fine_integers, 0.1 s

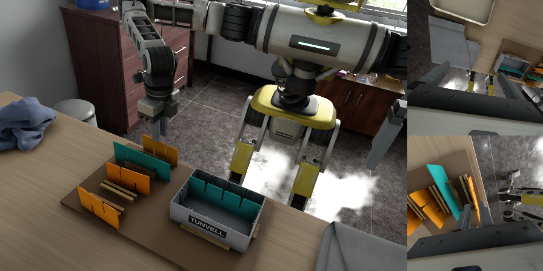R 335 -308 844, 0 0 -100, -99 13 0, 21. L 509 176 1080, 0 0 -100, 0 -100 0, 110. Base. Camera 858 -4 1311, -75 -26 -61, -39 92 9
33548,-30845,84360,20773,-23563,0,2091,50949,17621,107998,31412,14,4,11000,0,0,0

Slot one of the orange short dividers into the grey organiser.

33599,-30807,84166,20775,-23564,-1,2091,50950,17616,107997,31413,13,4,11000,1,-2,1
